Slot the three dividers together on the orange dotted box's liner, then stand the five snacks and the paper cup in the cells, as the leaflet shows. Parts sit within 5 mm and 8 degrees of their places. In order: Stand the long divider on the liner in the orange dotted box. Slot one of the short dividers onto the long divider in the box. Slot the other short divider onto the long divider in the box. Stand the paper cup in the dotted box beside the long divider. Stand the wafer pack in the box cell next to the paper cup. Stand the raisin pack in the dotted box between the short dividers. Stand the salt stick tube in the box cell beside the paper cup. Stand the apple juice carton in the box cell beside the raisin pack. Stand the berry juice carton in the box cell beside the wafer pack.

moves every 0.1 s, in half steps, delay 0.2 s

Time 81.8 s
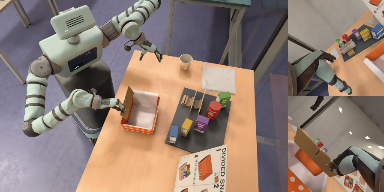C554 R468711379555583493583445488000t512532604i517543606m503543605e360720364 L502688439500600500401500511081t513511603i518411604m503411605e505652511

R541520499505504534500
R540524500506504532500
R538528499505506531500
R537528498503506530500
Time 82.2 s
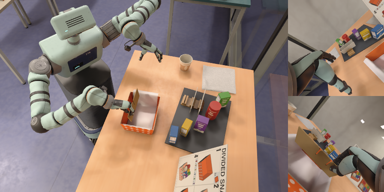C554 R477717379531595496594469484000t513532604i517543606m503542605e374711364 L502688439500600500401500511081t513511603i518411604m503411605e505652511

R530524499503504524500
R521520500503502518500
R513514501502502513500
R507508501502502507500
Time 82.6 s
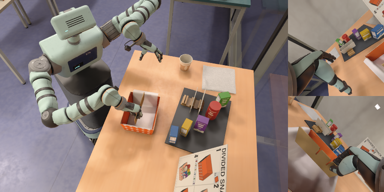C554 R484724378510599498597490480000t513532604i517543606m503542605e387706368 L502688439500600500401500511081t513511603i518411604m503411605e505652511

hold
hold
hold
hold
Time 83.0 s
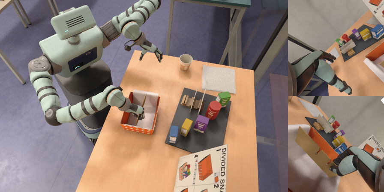C554 R486726378505600499598495479000t513532604i517543606m503542605e391705370 L502688439500600500401500511081t513511603i518411604m503411605e505652511

hold
R497496500
R496496499
hold
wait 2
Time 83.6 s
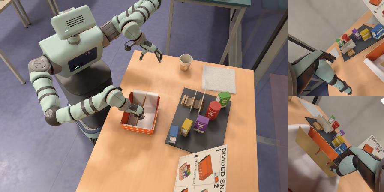C554 R485726378506600499598494479000t513532604i517543606m503542605e391705370 L502688439500600500401500511081t513511603i518411604m503411605e505652511

Rt500512496m501495497
hold
hold
hold
hold
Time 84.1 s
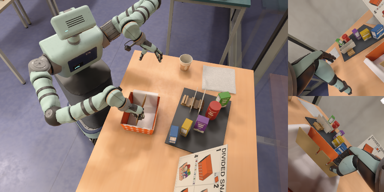C554 R485726378506600499598494479000t513532604i517543606m504542605e390705370 L502688439500600500401500511081t513511603i518411604m503411605e505652511

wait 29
Rt501512495m500496498
hold
hold
hold
hold
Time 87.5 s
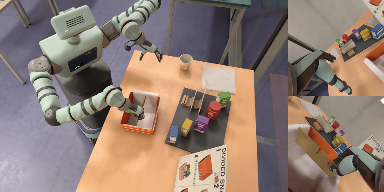C554 R485726378506600499598494479000t513532604i517543606m504542605e390705370 L502688439500600500401500511081t513511603i518411604m503411605e505652511

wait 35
Ri500491497
hold
hold
Ri499494498
hold
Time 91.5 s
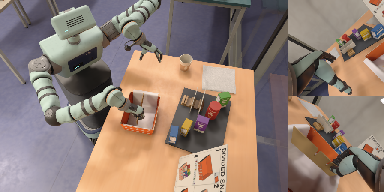C554 R485726378506600499598494479000t513531604i519541605m504542605e390705370 L502688439500600500401500511081t513511603i518411604m503411605e505652511

hold
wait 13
Rt502513496
hold
hold
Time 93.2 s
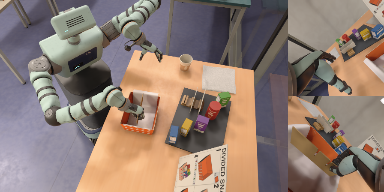C554 R485726378506600499598494479000t513531604i519542605m504542605e390705370 L502688439500600500401500511081t513511603i518411604m503411605e505652511

hold
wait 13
Rt503513495m500496498
hold
hold
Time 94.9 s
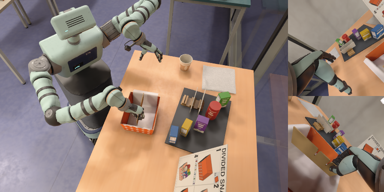C554 R485726378506600499598494479000t513531604i519542605m504543605e390705370 L502688439500600500401500511081t513511603i518411604m503411605e505652511

hold
hold
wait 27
Rt501513495i498493497
hold
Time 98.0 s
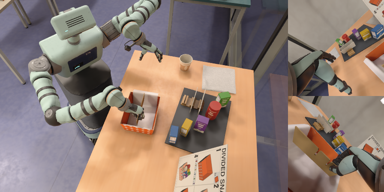C554 R485726378506600499598494479000t514532604i519542606m503543605e390705370 L502688439500600500401500511081t513511603i518411604m503411605e505652511

hold
hold
hold
hold
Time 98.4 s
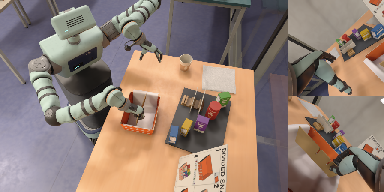C554 R485726378506600499598494479000t513532604i518543606m503542605e390705370 L502688439500600500401500511081t513511603i518411604m503411605e505652511

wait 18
Rt500512495
hold
hold
hold
hold
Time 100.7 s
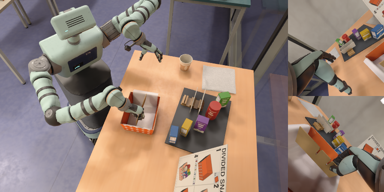C554 R485726378506600499598494479000t513532604i518543606m503543605e390705370 L502688439500600500401500511081t513511603i518411604m503411605e505652511

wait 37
R499498502500498497500
R499498502501496493500
R499498502501496493500
R497500500501496493500
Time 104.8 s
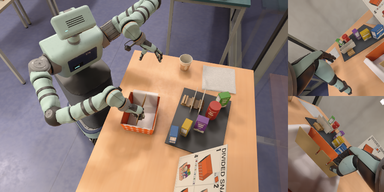C554 R486726378507600499598493480000t513532604i518543606m503543605e390705370 L502688439500600500401500511081t513511603i518411604m503411605e505652511

R496500502502496491500
R497500503502496491500
R499508502
R499516502501498496500t500511496i499491496
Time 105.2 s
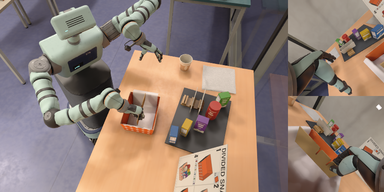C554 R486726378513599501598487483000t513532604i518543606m503543605e388708369 L502688439500600500401500511081t513511603i518411604m503411605e505652511

R497522500
R497526500
R499530502
R497532503
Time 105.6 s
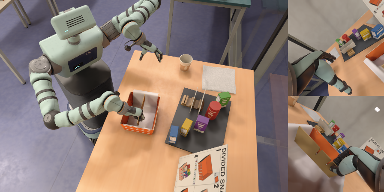C554 R486731378516599502598485484000t513532604i517543605m503543605e387712369 L502688439500600500401500511081t513511603i518411604m503411605e505652511

R496530502
R497526500
R499512502
hold
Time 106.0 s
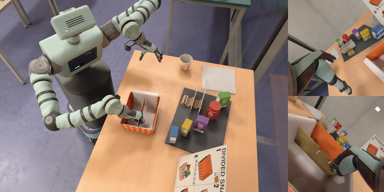C554 R486738378515599502598485484000t513532604i517543605m503543605e386716369 L502688439500600500401500511081t513511603i518411604m503411605e505652511

hold
hold
R497498500
hold
hold
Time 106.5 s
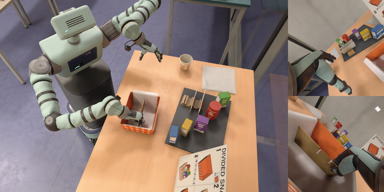C554 R486739378515599502598485484000t513532604i517543605m503543605e385717370 L502688439500600500401500511081t513511603i518411604m503411605e505652511

hold
hold
hold
hold
R499496502
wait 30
Ri500492497
hold
hold
hold
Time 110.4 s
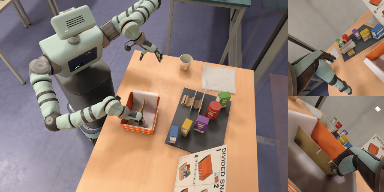C554 R486739378515599502598485484000t513532604i518543605m503543605e385717370 L502688439500600500401500511081t513511603i518411604m503411605e505652511

hold
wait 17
R497498503497502500500t502512496m500495497
R497500503
R497500503498502499500
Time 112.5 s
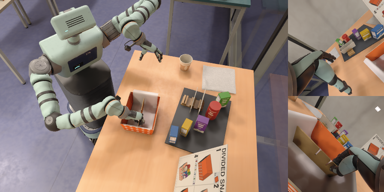C554 R486739378515599502598485484000t513532604i518543606m503543605e385717370 L502688439500600500401500511081t513511603i518411604m503411605e505652511

R497504500
R497504500t501509497i499494498m501497499
Rt500503499i500498499m500499499
R499498502t500499500i500501500m500501500
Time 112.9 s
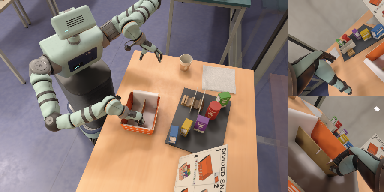C554 R486741378516599500597485483000t513532604i518543606m503542605e385718370 L502688439500600500401500511081t513511603i518411604m503411605e505652511

Rt500499500
Rt500498500i500502500m500502500
hold
Rt500498500i500502500m500502500
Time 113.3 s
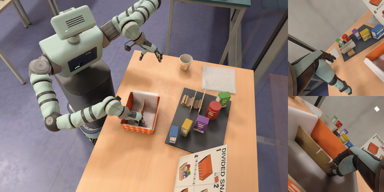C554 R486741378516599500597485483001t513530604i519544606m503544605e385718370 L502688439500600500401500511081t513511603i518411604m503411605e505652511

Rt500495500i500508500m500508500
Rt500497500
hold
hold
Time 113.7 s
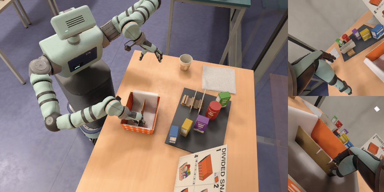C554 R486741378516599500597485483007t513528604i519547606m503547605e385718370 L502688439500600500401500511081t513511603i518411604m503411605e505652511

Ri499500499
hold
Ri499500500m501500500
hold
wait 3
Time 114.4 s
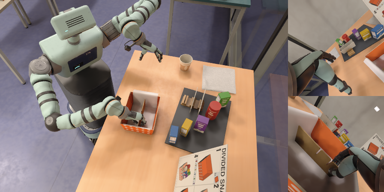C554 R486741378516599500597484483014t513526604i517553605m504553605e385718370 L502688439500600500401500511081t513511603i518411604m503411605e505652511

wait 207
R497478503 L511508494500502500500t500491501i500508501m500505500
R496458502 L529518482500504500500t500485501i500513501m500510500
R484440500499500502500 L549530471500506500500t500485501i500514501m500512500
R466430497500500503500 L563542465498510499500t499488500i500511500m500512500
R440438493500500506500 L571548458498510499500t499488500i500511500m500512500
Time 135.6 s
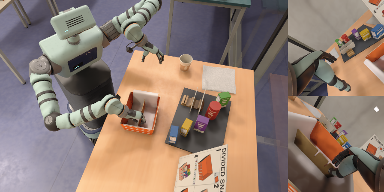C554 R486737378516599500597484483014t513526604i517553605m504553605e386716369 L505690437500600500401500513073t513503604i518419605m503416605e507655510

R417452489500500506500 L574550455498510499500t500487500i500511500m500512500
R404462488500500506500 L575550454498512499500t500488500i500512500m500512500
R401466488502500507500 L575550454498512499500t500490500i500512500m500512500
R401464488501500508500 L575550454497512497500t500497500i500506500m500511500
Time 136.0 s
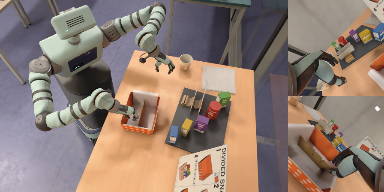C554 R474724377513599499598487482014t513526604i517553605m504553605e377708365 L521701428499600501402499519042t512487605i518434606m503431605e513665506

R401466488501500508500 L575550454497512497500t500497500i500504500m500505500
R403466487501500508500 L576552455498510499500t500498499i500503499m500501499
R403466487502500510500 L576552455498510499500t501488497i500509498m500503499
R401466488502500510500 L572548457497512497500t500499500i500502500m500501500
